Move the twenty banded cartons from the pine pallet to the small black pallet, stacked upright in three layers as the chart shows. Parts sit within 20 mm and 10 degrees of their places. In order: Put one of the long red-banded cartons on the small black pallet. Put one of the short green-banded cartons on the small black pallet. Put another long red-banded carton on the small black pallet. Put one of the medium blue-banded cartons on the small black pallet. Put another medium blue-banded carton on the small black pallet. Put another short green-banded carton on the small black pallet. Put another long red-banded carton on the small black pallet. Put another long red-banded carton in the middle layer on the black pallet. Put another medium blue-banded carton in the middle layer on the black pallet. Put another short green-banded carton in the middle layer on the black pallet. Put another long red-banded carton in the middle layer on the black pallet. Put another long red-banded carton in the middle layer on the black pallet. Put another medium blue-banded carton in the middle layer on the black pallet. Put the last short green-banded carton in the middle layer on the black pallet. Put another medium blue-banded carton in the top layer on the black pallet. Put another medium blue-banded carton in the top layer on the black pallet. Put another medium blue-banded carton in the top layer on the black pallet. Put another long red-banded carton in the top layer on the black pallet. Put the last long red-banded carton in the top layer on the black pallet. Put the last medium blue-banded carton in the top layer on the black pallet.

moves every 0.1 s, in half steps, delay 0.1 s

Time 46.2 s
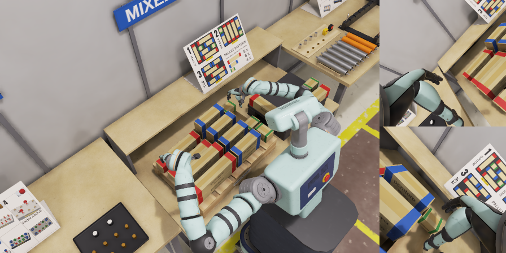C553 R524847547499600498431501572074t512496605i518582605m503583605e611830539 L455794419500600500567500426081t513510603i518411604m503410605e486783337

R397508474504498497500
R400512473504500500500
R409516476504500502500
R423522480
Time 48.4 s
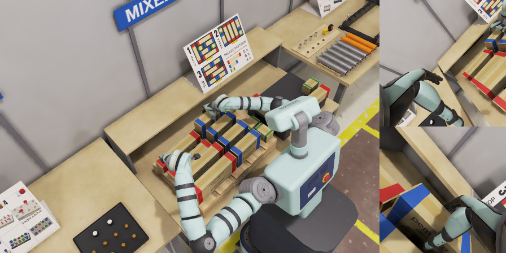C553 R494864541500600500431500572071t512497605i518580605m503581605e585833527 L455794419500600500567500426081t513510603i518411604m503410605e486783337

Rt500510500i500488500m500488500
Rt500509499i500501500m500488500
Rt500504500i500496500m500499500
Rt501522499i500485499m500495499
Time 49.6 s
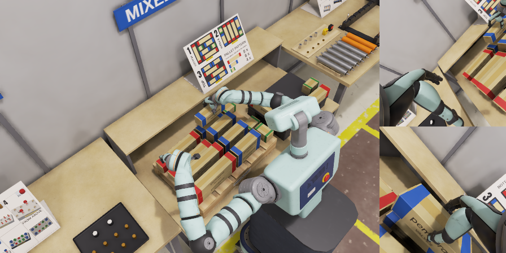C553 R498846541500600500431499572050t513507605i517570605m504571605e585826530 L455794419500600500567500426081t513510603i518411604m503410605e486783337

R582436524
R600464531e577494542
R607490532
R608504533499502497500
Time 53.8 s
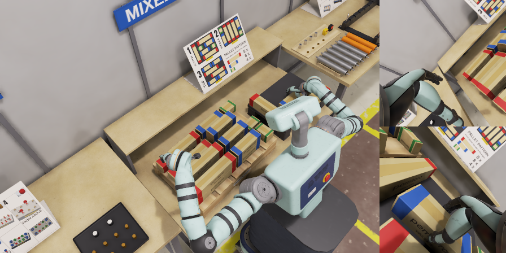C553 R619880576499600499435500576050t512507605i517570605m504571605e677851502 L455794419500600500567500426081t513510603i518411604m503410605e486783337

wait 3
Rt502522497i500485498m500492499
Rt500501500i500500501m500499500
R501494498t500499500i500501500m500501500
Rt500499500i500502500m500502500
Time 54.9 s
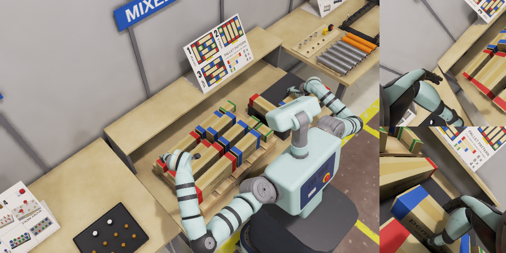C553 R619878576499600499435500576060t512502605i517575606m504575605e677850502 L455794419500600500567500426081t513510603i518411604m503410605e486783337

R485450490t501497500i500505500m500505500
R467432481t500501500i500500499m500499500
R446432469t500502500i500497500e495468538
R426440459498498499500t500502500e483472543
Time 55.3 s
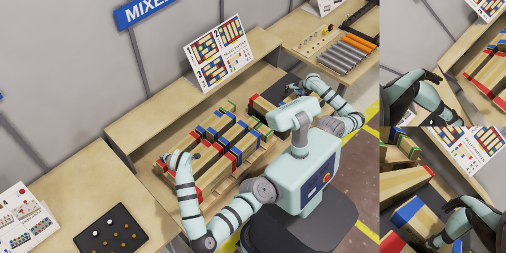C553 R613867573499600500435500576068t512499604i517580605m504580605e678844508 L455794419500600500567500426081t513510603i518411604m503410605e486783337

R416446457e475468550
R415450456e469466554
R413456455499498502500e459468556
R411458454e449468558
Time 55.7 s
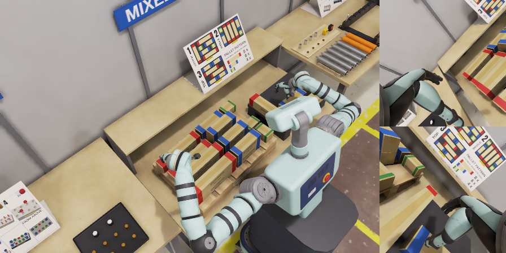C553 R594856564500600499435501576065t513500604i517579606m504578605e672836520 L455794419500600500567500426081t513510603i518411604m503410605e486783337

R410462451500498500500e439470557
R410466451500496500500e429476554
R408470452e417484551
R406476452e406494545
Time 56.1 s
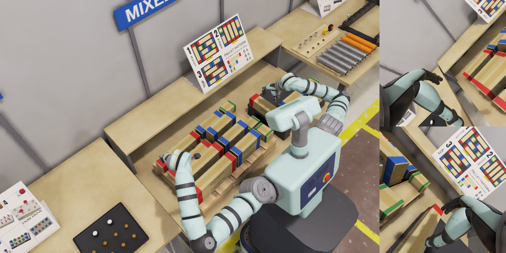C553 R574849555501600500434501575065t513500604i517578606m504578605e656830532 L455794419500600500567500426081t513510603i518411604m503410605e486783337

R405480453501496503500e398500535
R404484451e394504526
R405490449e389506517
R405496449499498502500e389508508
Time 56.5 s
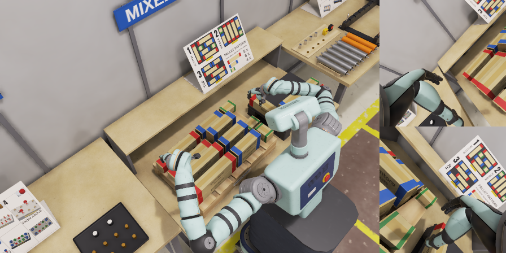C553 R552846545501600500432500574065t513500604i517578606m504578605e633830539 L455794419500600500567500426081t513510603i518411604m503410605e486783337

R404500451499496502500e392508498
R406504452e394510488
R407510450e399512479
R408514451499498502500e404512473
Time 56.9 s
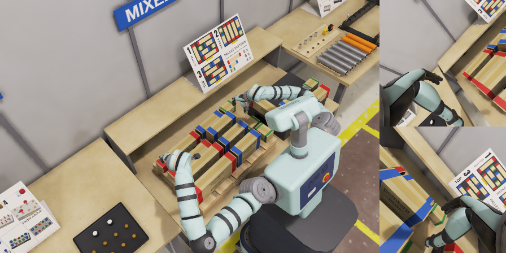C553 R530847535501600500431501573065t513500604i517578606m504578605e610831538 L455794419500600500567500426081t513510603i518411604m503410605e486783337

R416518457e416514468
R429524463
R452526474
R476526486
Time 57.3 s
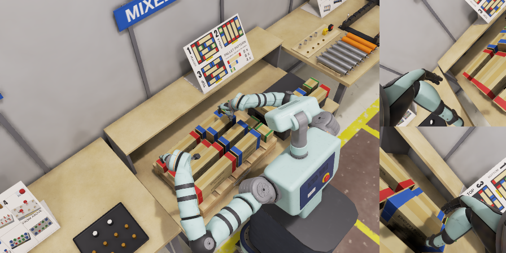C553 R513852526501600499431501572065t513500604i517578606m504578605e595833532 L454794419500600500567500426081t513510603i518411604m503410605e486783337

R494516495
hold
hold
hold
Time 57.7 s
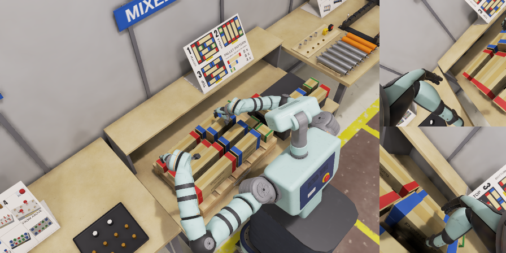C553 R510855525500600499431501572065t513500604i517578606m504578605e594835531 L455794419500600500567500426081t513510603i518411604m503410605e486783337

hold
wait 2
R504498502
hold
hold
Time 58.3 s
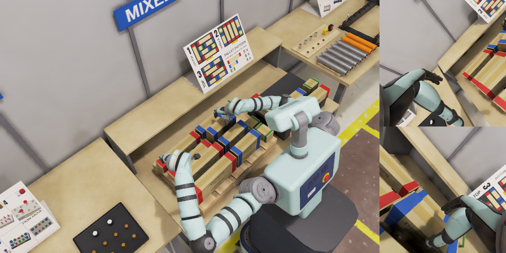C553 R511855525500600499431501572065t513500604i517578606m504578605e594835531 L455794419500600500567500426081t513510603i518411604m503410605e486783337

R504496500
hold
R503502499t500495500i501505500m500505500
R503510499502500501500
R503522499
R503532499
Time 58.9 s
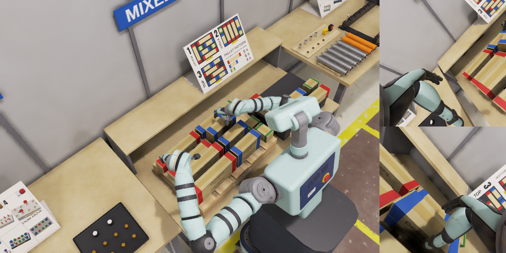C553 R511859525500600500431500572075t512495604i518584606m504583605e595837531 L455794419500600500567500426081t513510603i518411604m503410605e486783337

R503532499
R503526499
R503514499
R503504499
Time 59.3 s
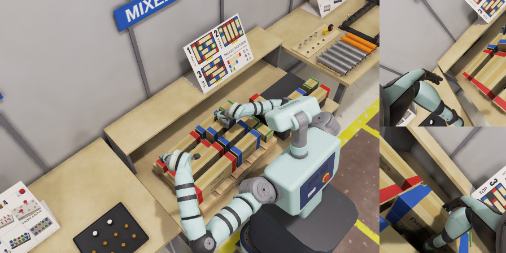C553 R511864525500600500431500572075t512495604i518584606m504583605e596840530 L455794419500600500567500426081t513510603i518411604m503410605e486783337

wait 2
Rt500503500i500498500m500498500
Rt500508500i500493500m500492500
Rt500512500i500489500m500488500
Rt500511500i500490500m500488500
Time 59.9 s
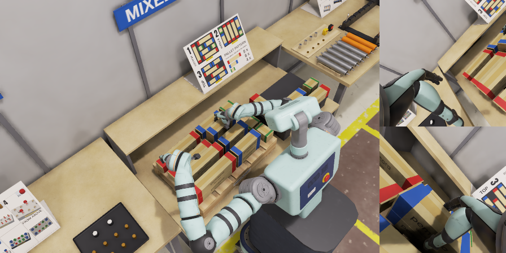C553 R511864525500600500431500572061t513502605i518577606m504576605e597840529 L455794419500600500567500426081t513510603i518411604m503410605e486783337

Rt500511500i500491500m500488500
Rt500501500i500502500m500500499
Rt501517499i499493500m500496499
Rt502533494i499482498m500491498
R503494499t504544487i499473495m500485497
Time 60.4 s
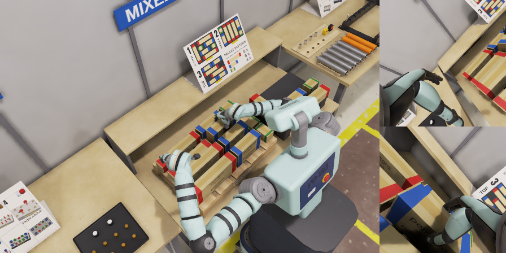C553 R511864525500600500431500572053t513507605i518573606m504573605e597840529 L455794419500600500567500426081t513510603i518411604m503410605e486783337

R502480501
R505462504t504542486i499471494m500482496
R514450516
R529444532
